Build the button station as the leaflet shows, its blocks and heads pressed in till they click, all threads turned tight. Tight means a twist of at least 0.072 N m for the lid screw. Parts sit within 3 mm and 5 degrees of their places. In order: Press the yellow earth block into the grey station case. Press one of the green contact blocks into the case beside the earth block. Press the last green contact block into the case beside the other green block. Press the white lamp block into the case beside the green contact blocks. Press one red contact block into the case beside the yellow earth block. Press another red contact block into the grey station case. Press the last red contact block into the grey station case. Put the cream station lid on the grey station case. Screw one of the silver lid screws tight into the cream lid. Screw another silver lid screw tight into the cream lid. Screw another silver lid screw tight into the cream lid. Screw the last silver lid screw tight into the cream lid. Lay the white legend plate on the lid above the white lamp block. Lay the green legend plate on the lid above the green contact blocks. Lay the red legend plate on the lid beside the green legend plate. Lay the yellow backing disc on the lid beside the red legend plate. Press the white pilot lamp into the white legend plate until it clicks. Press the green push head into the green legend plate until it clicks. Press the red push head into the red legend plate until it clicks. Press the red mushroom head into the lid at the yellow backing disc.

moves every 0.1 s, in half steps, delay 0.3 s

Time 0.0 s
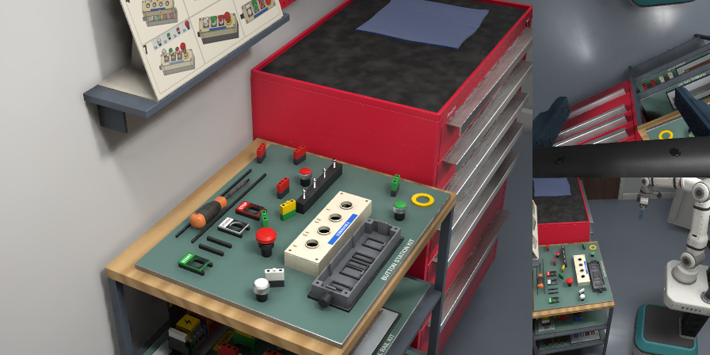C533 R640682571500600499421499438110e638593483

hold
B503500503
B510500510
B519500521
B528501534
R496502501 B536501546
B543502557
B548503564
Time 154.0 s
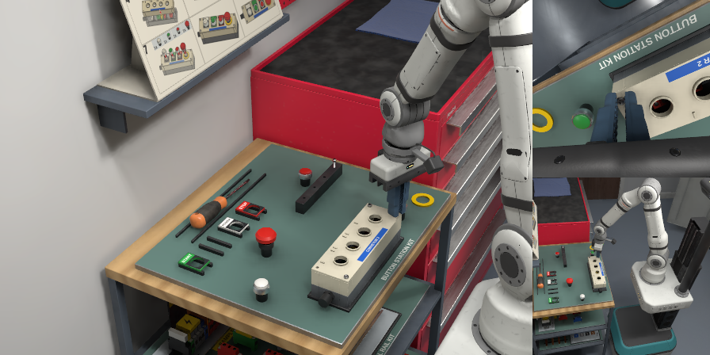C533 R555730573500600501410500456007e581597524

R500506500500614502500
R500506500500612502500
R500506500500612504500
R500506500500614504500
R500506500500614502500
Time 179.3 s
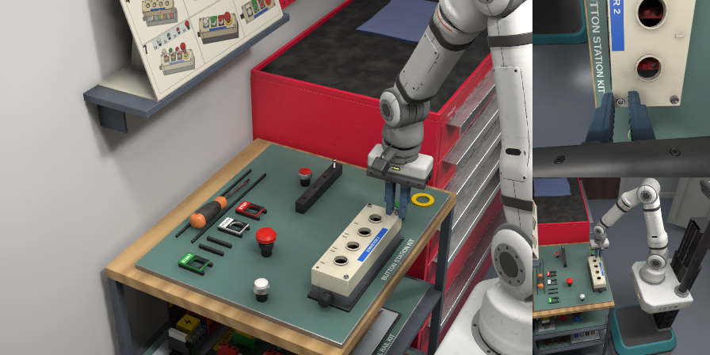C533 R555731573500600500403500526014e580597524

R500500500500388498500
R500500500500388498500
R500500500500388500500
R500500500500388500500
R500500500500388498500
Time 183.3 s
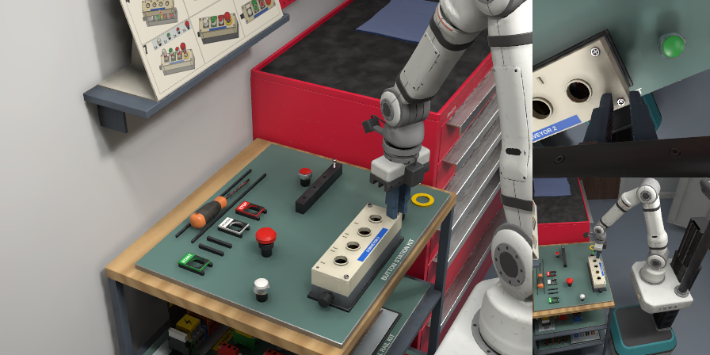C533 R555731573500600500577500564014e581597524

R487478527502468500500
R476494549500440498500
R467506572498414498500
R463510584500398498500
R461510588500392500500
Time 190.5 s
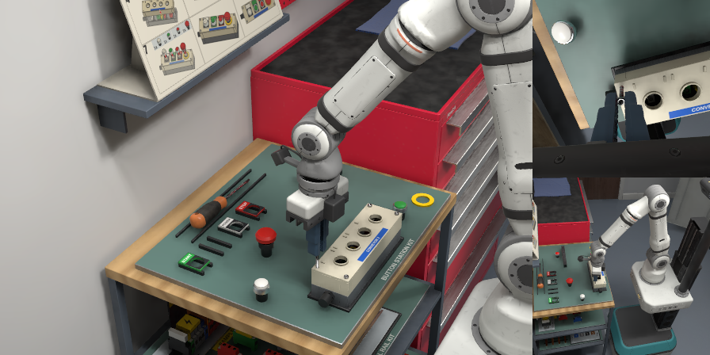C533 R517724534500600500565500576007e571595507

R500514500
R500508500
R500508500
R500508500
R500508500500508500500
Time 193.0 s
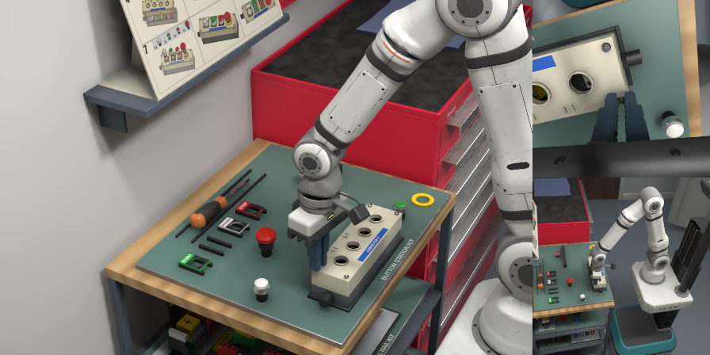C533 R517730534500600501422501438007e566597509

R500506502500614500500
R500506502500614502500
R500506502500614502500
R500506502500614502500
R500506502500614502500
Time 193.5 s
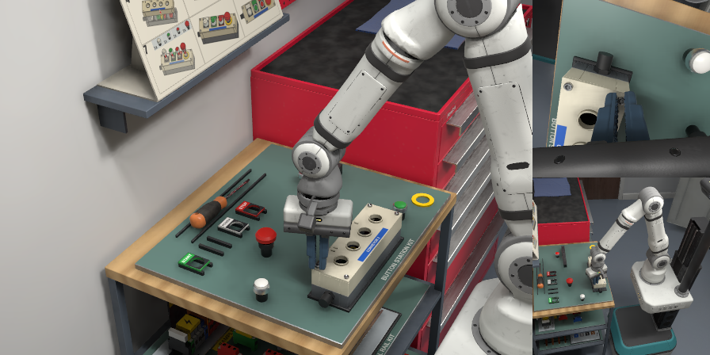C533 R517730534501600501407500536007e566597509

R500506502500614502500
R500506500500614502500
R500506500500608502500
R500506500500568500500
R500504500500526500500
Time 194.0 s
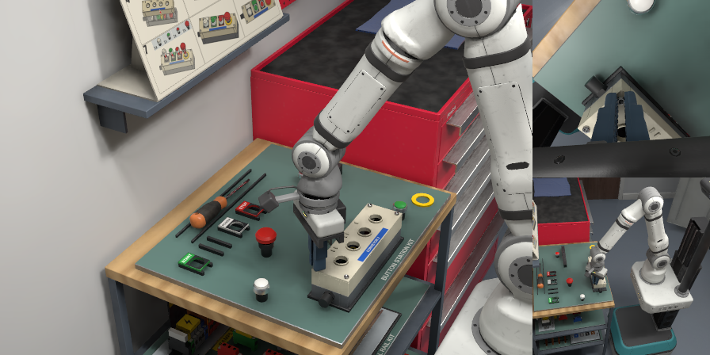C533 R517730534500600500484500599007e566597509

hold
hold
R500504500500500500510
R500504500500500500507
hold
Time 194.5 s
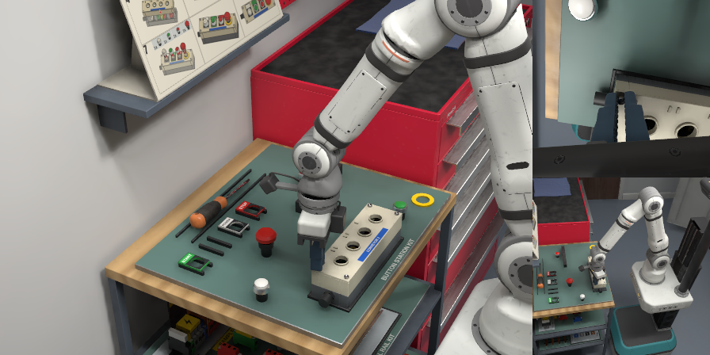C533 R517730534500600501525499597007e566597509

hold
R500504502500492500500
R500504502500454500500
R500504502500412498500
R500504502500390498500
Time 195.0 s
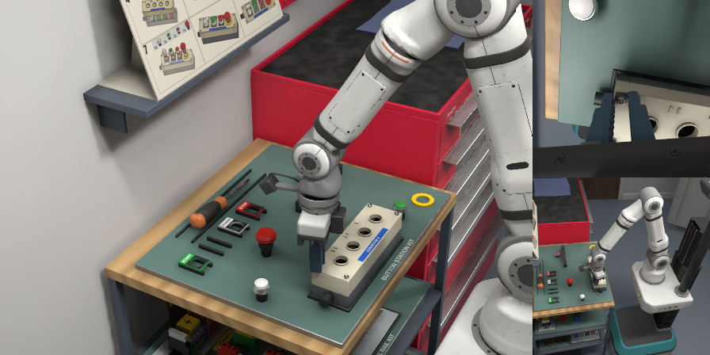C533 R517730534500600501523499597014e566597509

R498504502500386500500
R498504502500386500500
R500500500500386500500
R500498500500386500500
R500498500500386498500
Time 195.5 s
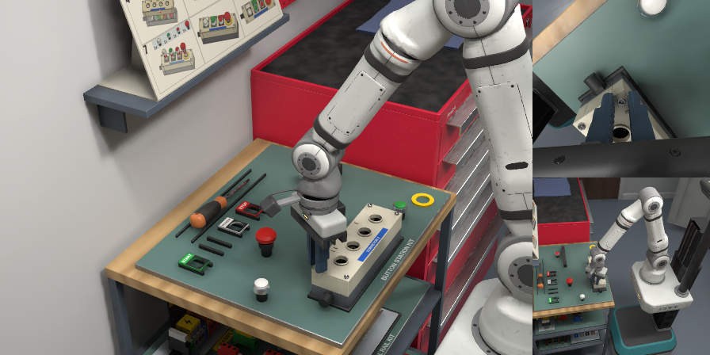C533 R517731534500600501436500577014e566597509

R500498500500386498500
R500498500500386498500
R500498500500388500500
R498500502502386500500
R498502504502386500500
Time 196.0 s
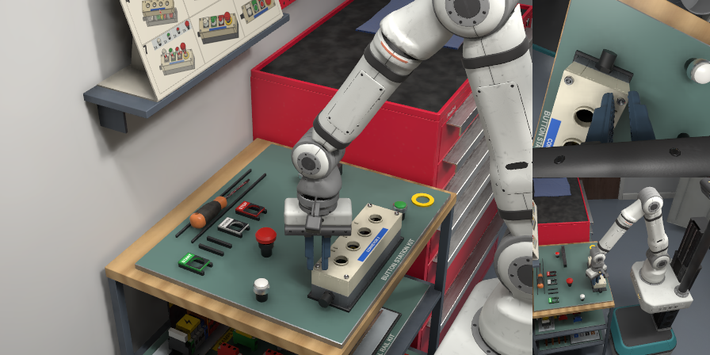C533 R517731534501600500402501482014e566597509

R500502502500386498500
R500500500500388498500
R500500500500388498500
R500500500502386500500
R500500502502386500500
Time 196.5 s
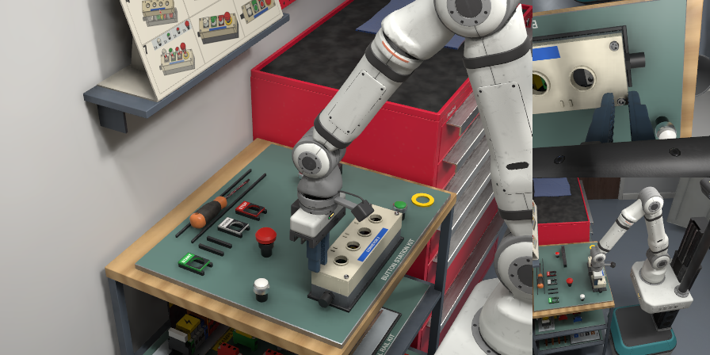C533 R517730534500600501465501406014e566597509

R500500500500386498500
R500500500500386498500
R500498500500388498500
R500498500500388500500
R500500500500386500500
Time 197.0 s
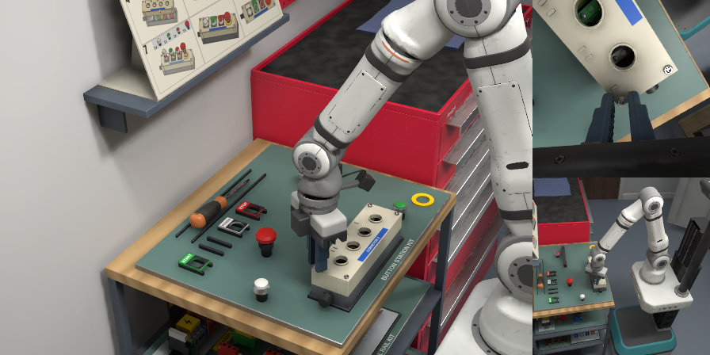C533 R517730534500600501564500423014e566597509

R500500500502386500500
R500498500502388498500
R500498500500388498500
R500500500500386498500
R500500500500394500486
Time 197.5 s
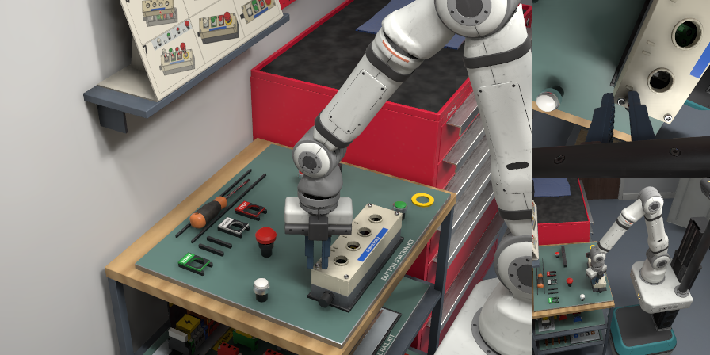C533 R517730534500600501599500516014e567597509

R500500498500434500500
R500500500500476500500
hold
hold
R500500500500500500500
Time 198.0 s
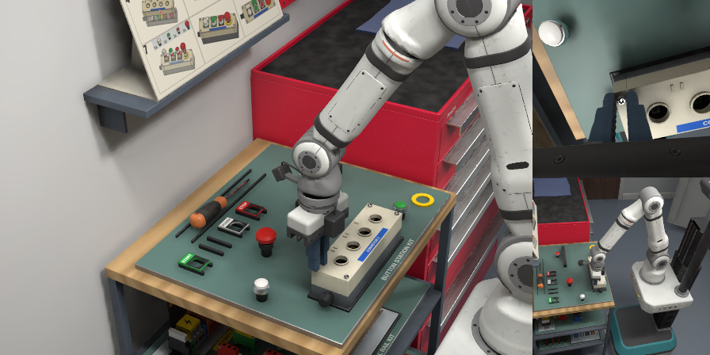C533 R517730534500600500564500577008e566597509

R500500500500508500500
R500500500500546500500
R500500500500588502500
R500500500500608502500
R500500500500612502500
R500500500500614502500
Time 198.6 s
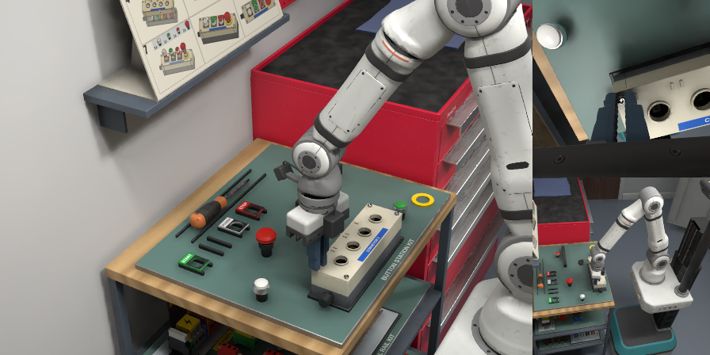C533 R517730534500600500579500561007e567597509

R500500500500614502500
R500500500498612502500
R500500500498612502500
R500500500500614502500
R500500500500614500500
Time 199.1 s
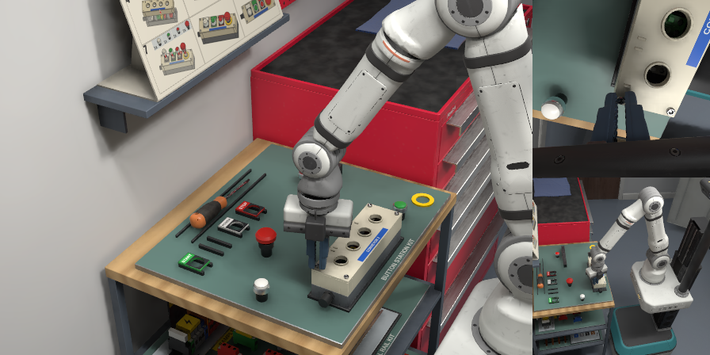C533 R517730534500600501593500463007e567597509

R500500500500614502500
R500500500500612502500
R500500500500612502500
R500500500498614502500
R500500500498614502500
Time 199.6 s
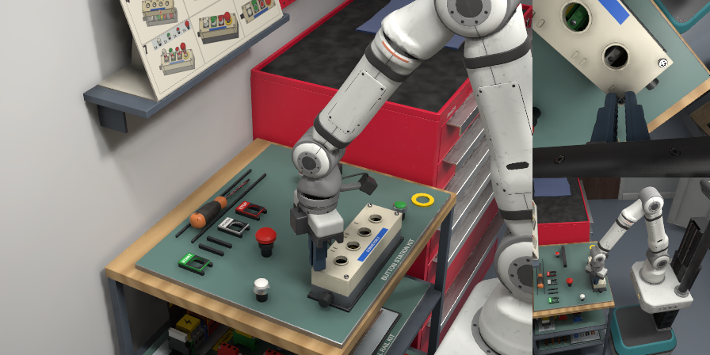C533 R517730534500600501514501401007e567597509

R500500500500614502500
R500500500500612502500
R500500500500612502500
R500500500498614502500
R500500500498614502500
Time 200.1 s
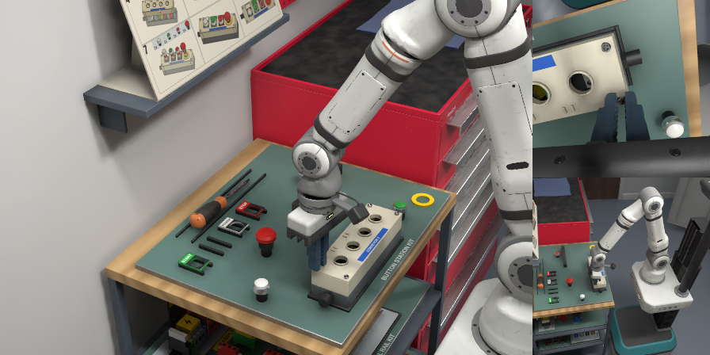C533 R517730534500600501421501438007e566597509

R500500500500614502500
R500500500500612502500
R500500500500612502500
R500500500500614502500
R500500500500614502500
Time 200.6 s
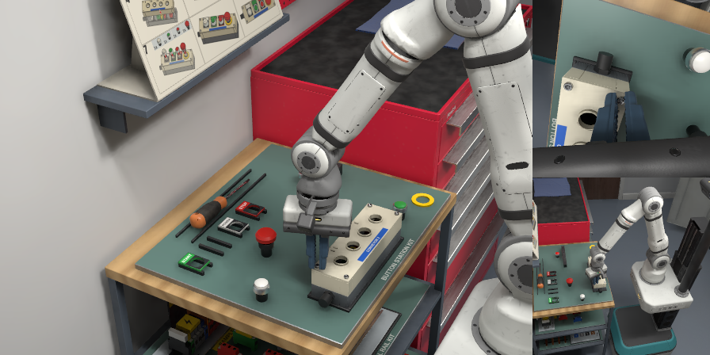C533 R517730534501600501407500537007e566597509

R500500500500614502500
R500500500500612502500
R500500500500604502500
R500500500500566500500
R500500500500526500500
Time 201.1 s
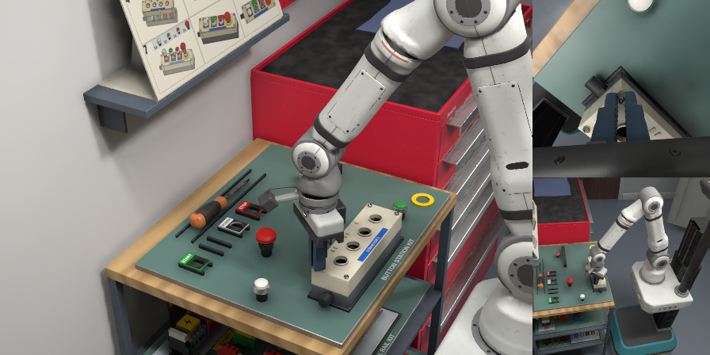C533 R517730534500600500485500599007e566597509

hold
hold
R500500500500500500510
R500500500500500500506
hold
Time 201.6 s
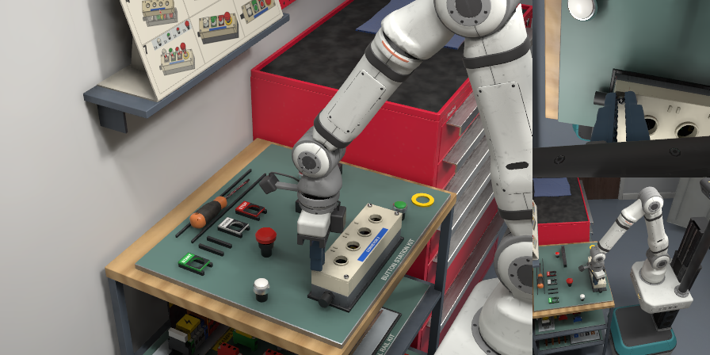C533 R517730534500600500525500597007e566597509

hold
R500498500500492500500
R500498500500460500500
R500498498500426500500
R500500498500408500500
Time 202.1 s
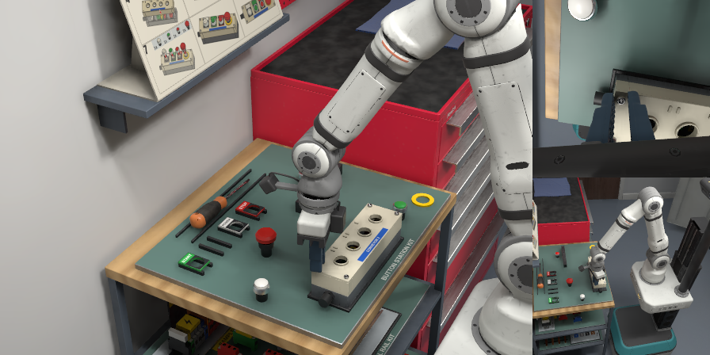C533 R517730534500600500525500597013e566597509

R500500498502402498500
R502500498502402498500
R502498496500402498500
R502498498500402500500
R500498498500402500500
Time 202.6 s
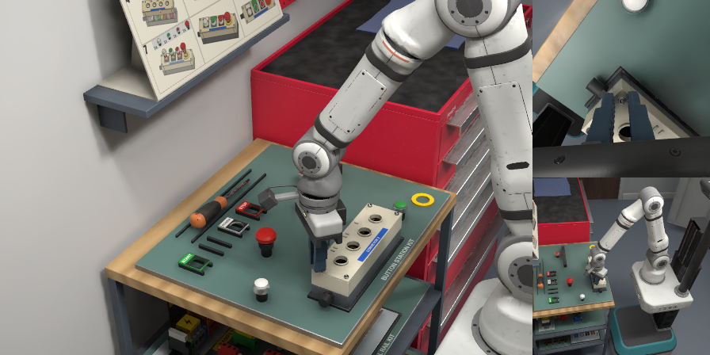C533 R517730534500600501454499589013e567597508

R500498496500402498500
R500500496500404498500
R500500498500414498500
R502500500500428498500
R500502500500456500500
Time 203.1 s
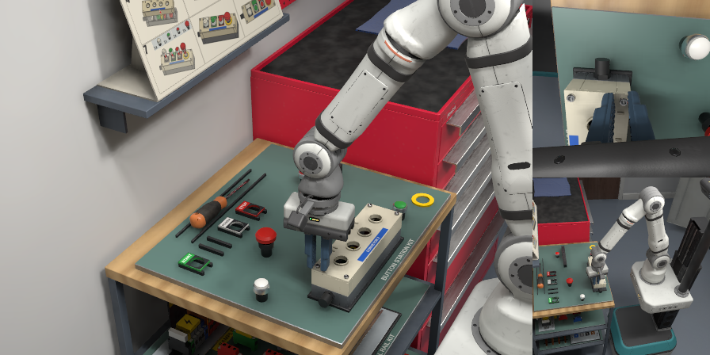C533 R517730533500600501402500519013e567596508

R500506500500484500486
hold
hold
hold
R500500500500508500500
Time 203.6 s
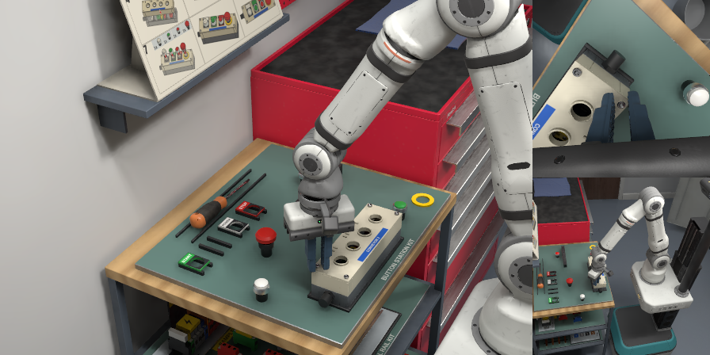C533 R517730533500600501403500475008e567597508

R498500500500550500500
R496500500500596502500
R494500501500618502500
R494500501500620502500
R496500503500622502500
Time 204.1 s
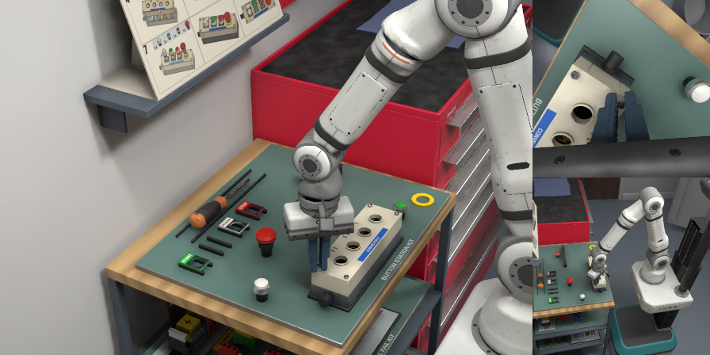C533 R517730533501600501400501500007e566597508

R496500503500622504500
R495500505500622504500
R497500506500614502510
R498500504500572500507
hold
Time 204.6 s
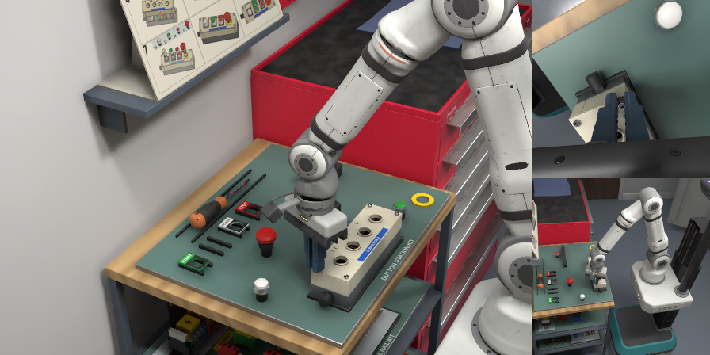C533 R515731534500600500456500590007e565597509

hold
R502500498500492500500
R502500498500450500500
R500500496500406500500
R503500494500384500500
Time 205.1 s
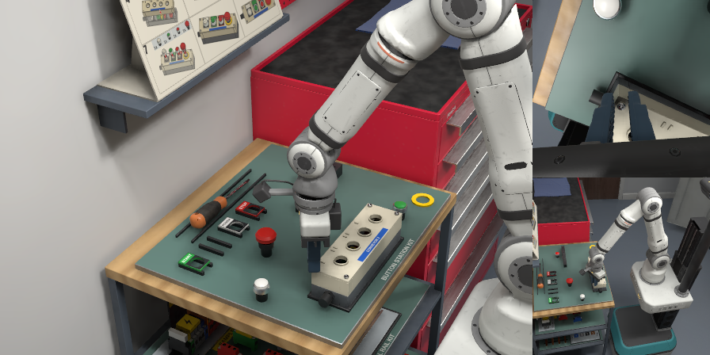C533 R515731534501600500497500600014e565597509

R505500495500378500500
R504500497502378498500
R504498497502378498500
R506498499500378498500
R506500499500386498486
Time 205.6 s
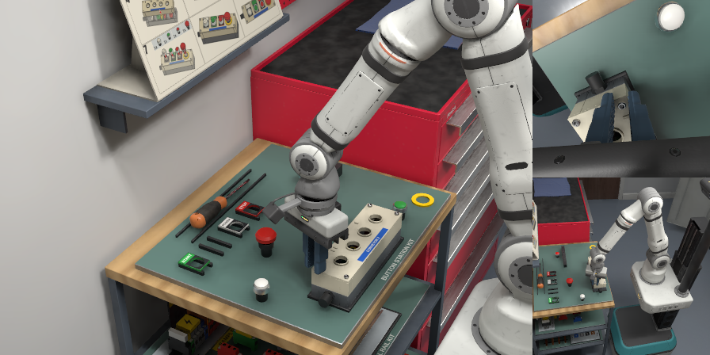C533 R516731533500600500420500560014e566597509

R504500500500428500500
R502500500500474500500
hold
hold
hold
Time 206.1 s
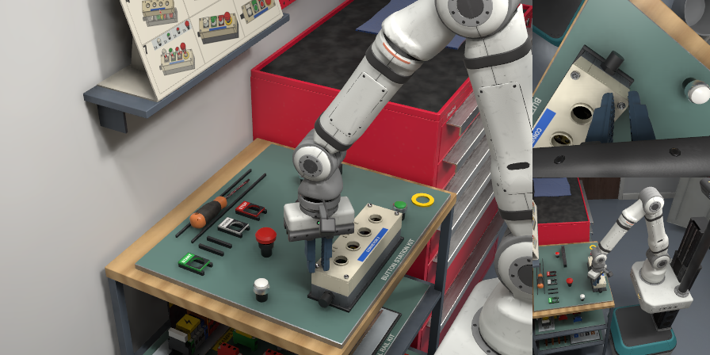C533 R517731533500600501403500476009e567597508

R500500500500508500500
R498500500500550500500
R496500500498594500500
R496500501498616502500
R496500501500622502500
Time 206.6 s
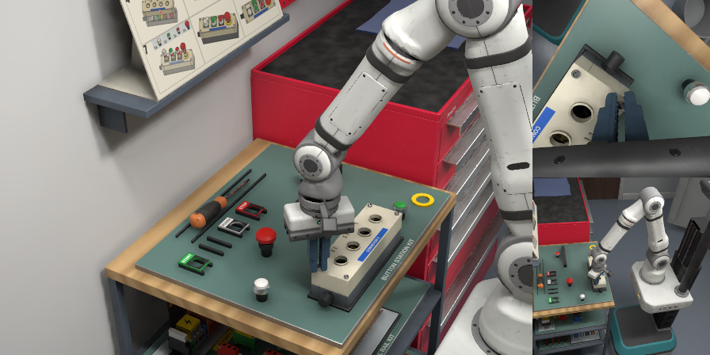C533 R517731533500600501400500491006e566597508

R496500503500622502500
R496500503500622502500
R497500506500622502500
R499500506500614502510
R500500504502572502508
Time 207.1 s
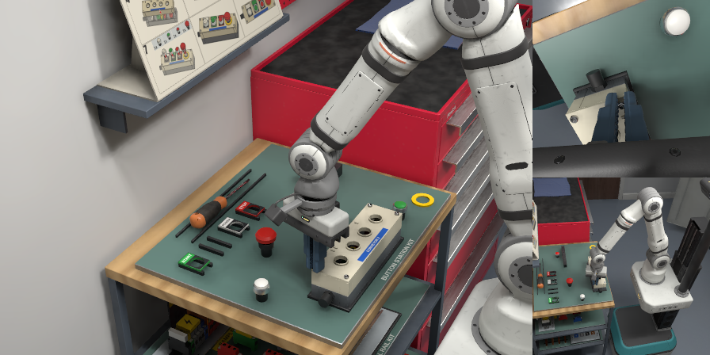C533 R515731533501600500446500584006e565597509

hold
R500500500500504500500
R500500500500492500500
R500500498500450500500
R501500494500404500500
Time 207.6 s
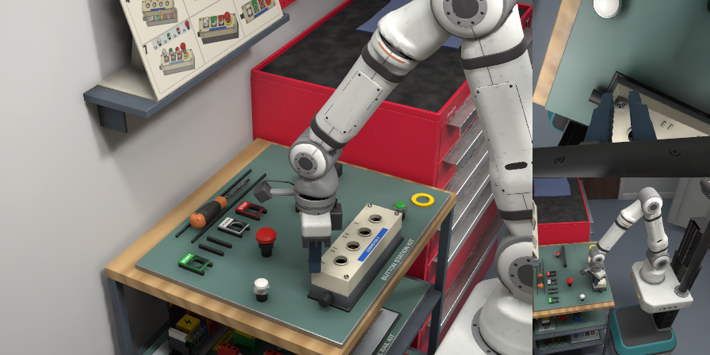C533 R515731534500600500498500600014e565597509

R503500494502382498500
R503500494502378498500
R504498497500378498500
R506498497500380498500
R506500499500380500500
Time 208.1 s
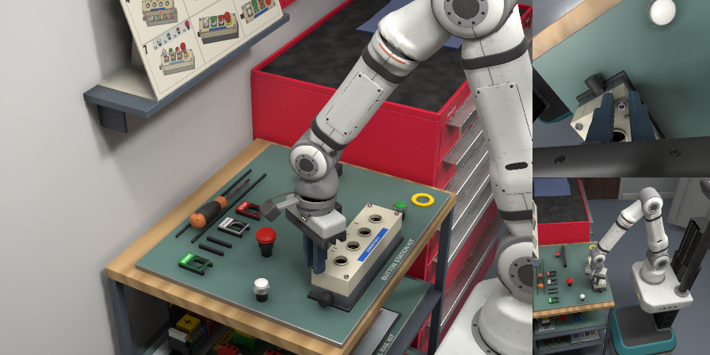C533 R516731533500600501427500568014e565597509

R506500499500386500486
R504500500500428498500
R502500500500472498500
hold
hold
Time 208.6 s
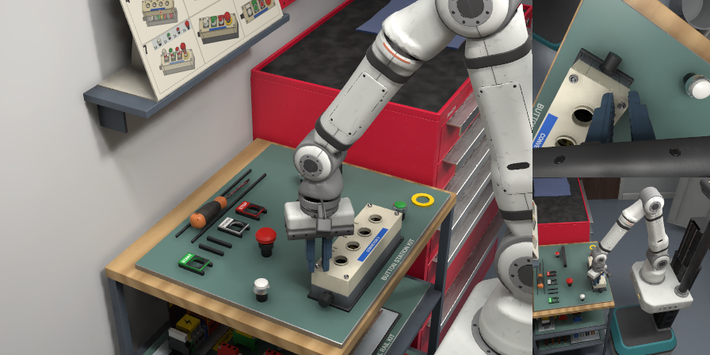C533 R517731533500600501402500478014e567597508

hold
R500500500500510500500
R498500500500550500500
R496500500500586502500
R496500500500568502500
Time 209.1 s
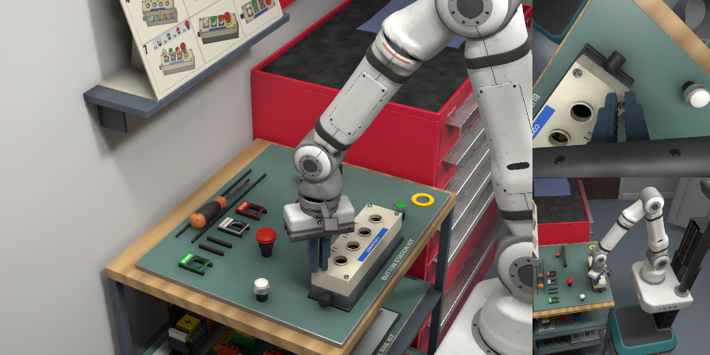C533 R517731533500600501402500478007e566597508

hold
R500500500
hold
R500500500500508500500
R498500502500550500500
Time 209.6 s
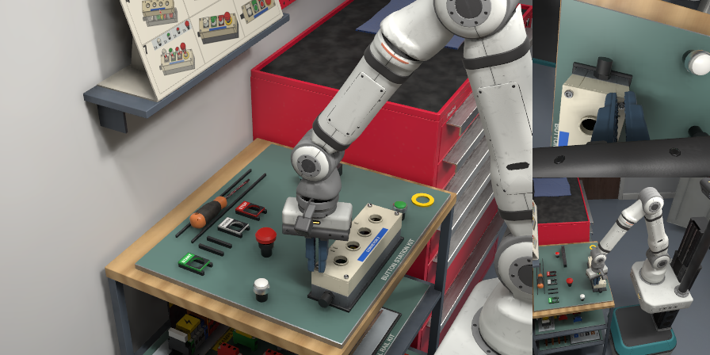C533 R516731533500600501402500520007e566597508

R496500501500594502500
R496500503500616502500
R495500505500622502500
R497500506500622502500
R497500506500614502500
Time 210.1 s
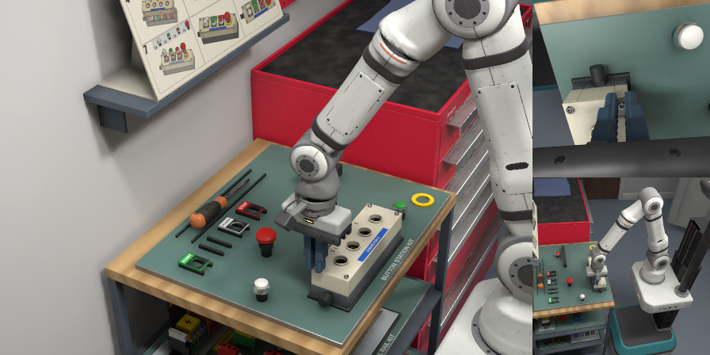C533 R516731533501600501429500570007e565597509

R500500504500572502500
hold
R500500500500504500500
hold
hold
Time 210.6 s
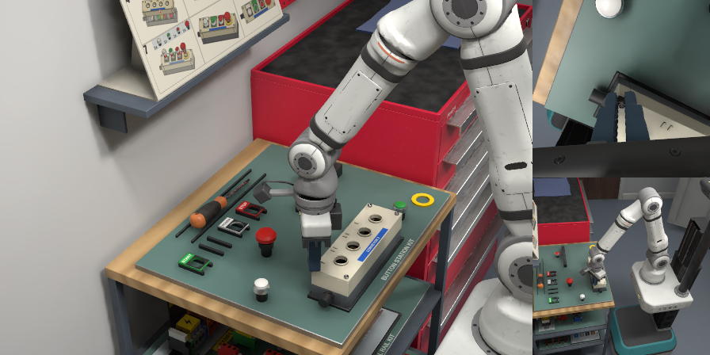C533 R515731534500600500498500600007e565597509

R500500500500500500510
R500500500500500500507
hold
hold
R500500500500492500500
R500500498500450500500
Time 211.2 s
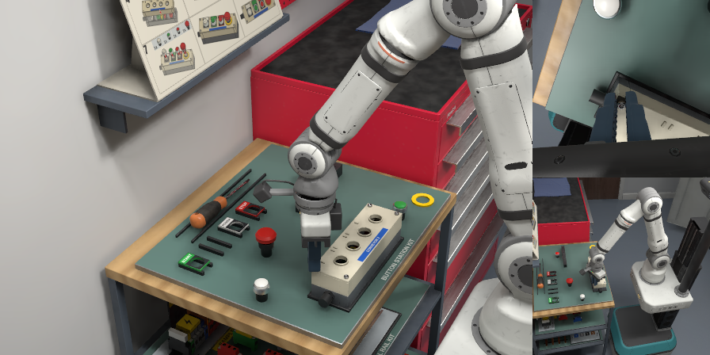C533 R515731534500600500498500600014e565597509

R500500496500404500500
R503500494500382500500
R505500495502380498500
R504500497502380498500
R504498497500378498500
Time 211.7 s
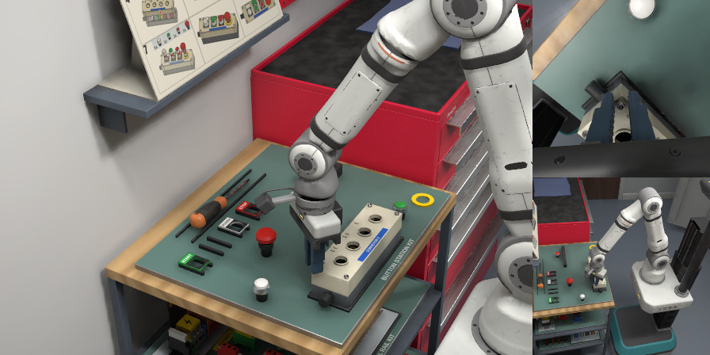C533 R515731533500600500444500583014e565597509

R506498499500378498500
R508500499500386498486
R504500500500428500500
R502500500500474500500
hold
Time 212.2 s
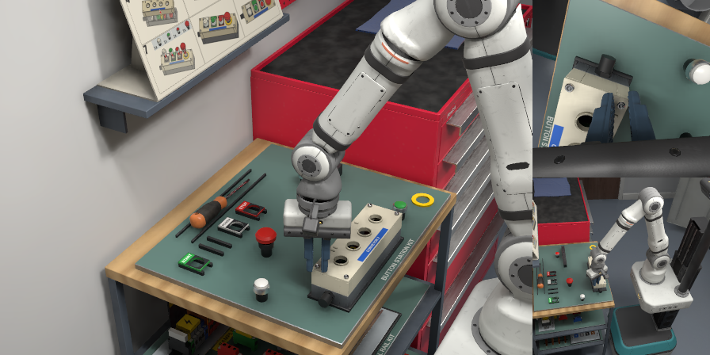C533 R517731533500600501401500487014e566597508

hold
hold
R500500500500508500500
R498500500498550500500
R496500500498594500500
R494500501500616502500
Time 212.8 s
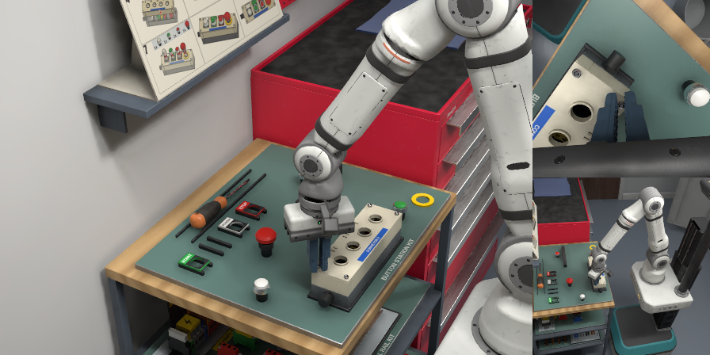C533 R517731533500600501403500477007e567597508

R494500501500620502500
R496500503500622502500
R496500503500622502500
R497500506500622502500
R497500506500614502510
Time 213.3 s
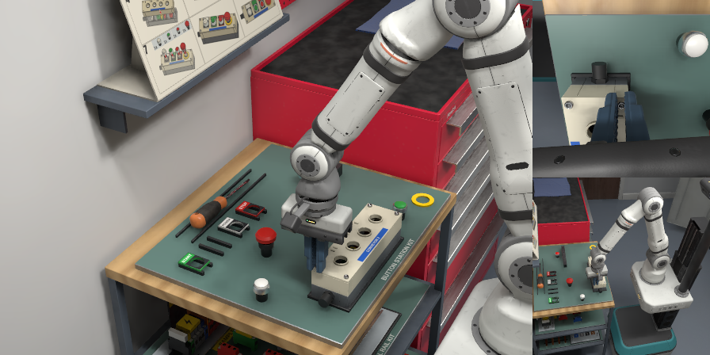C533 R516731533501600501421500562007e565597509

R500500504500572502507
R500500502500526502500
R500500500500504500500
R500500500500492500500
R500500498500450500500
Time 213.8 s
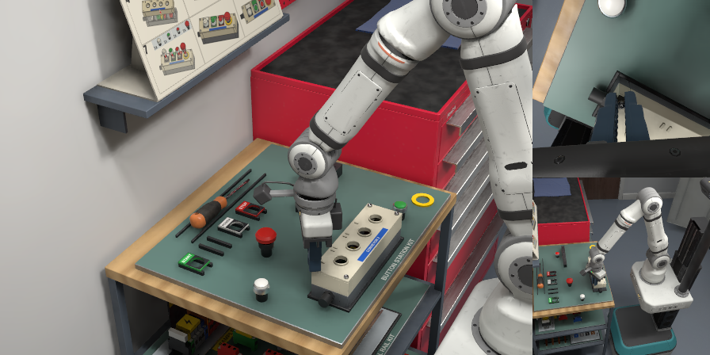C533 R515731534500600500498500600014e565597509

R501500494500404500500
R503500494500382498500
R505500495502380498500
R504500497502378498500
R504498497500378498500
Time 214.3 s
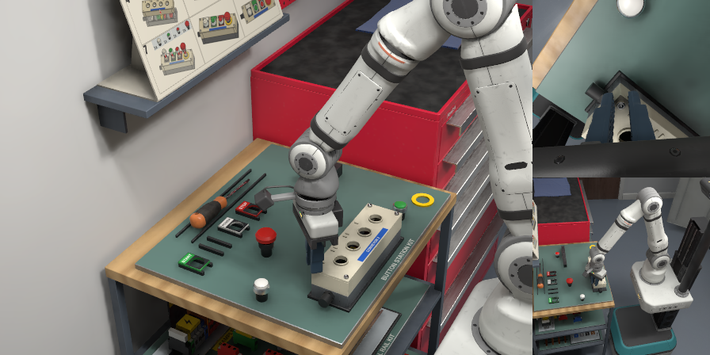C533 R515731533500600500453500588014e565597509

R506500499500378498500
R506500501500388500486
R504500500500428500500
hold
hold
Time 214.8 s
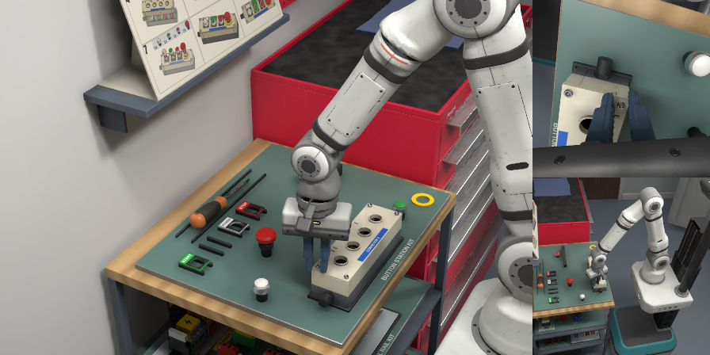C533 R517731533500600501400500497014e566597508

R500500500500508500500
R498500500500550500500
R496500500498594500500
R494500499498616502500
R494500501500622502500
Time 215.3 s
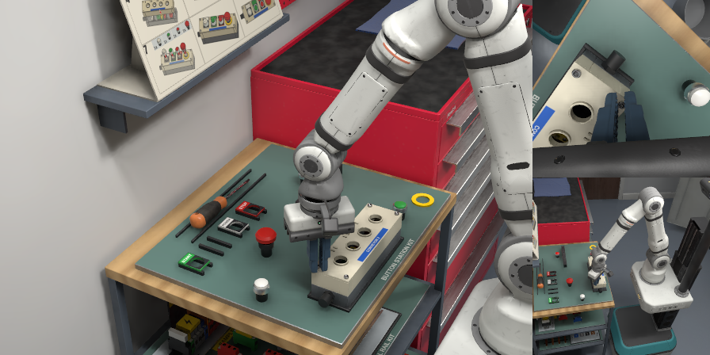C533 R517731533500600501402500482007e566597508

R496500503500622502500
R496500503500622502500
R495500505500622502500
R497500506500614502510
R498500504500572502507
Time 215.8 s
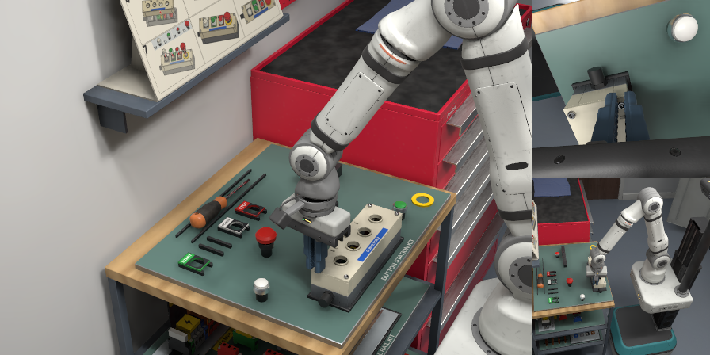C533 R516731533501600500437500578007e565597509

hold
hold
R502500500500492500500
R502500498500450500500
R501500494502406500500
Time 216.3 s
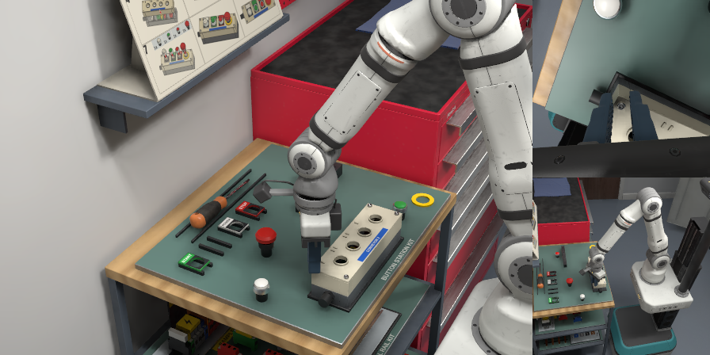C533 R515731534500600500498500600014e565597509

R503500492502384498500
R505498495500378498500
R504498497500378498500
R504500499500378498500
R506500499500378498500
